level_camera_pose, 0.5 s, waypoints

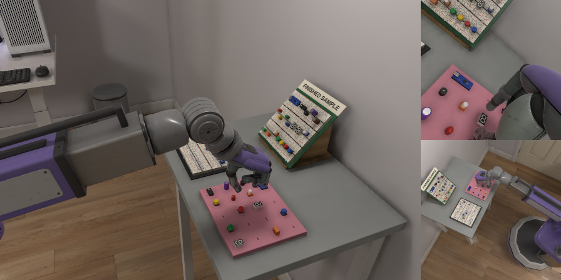R 80 506 569, -2 100 0, 94 1 34, 10, tips 15 27 122, 15 68 123, 7 36 86, -9 32 78, -18 32 70. Camera 1379, 0 56 83, 100 1 0
R520627392498600500594501534010t500500500i500500500m500500500r500500500l500500500

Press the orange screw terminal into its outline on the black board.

R533629372500600499594500535011t500499500r500500499
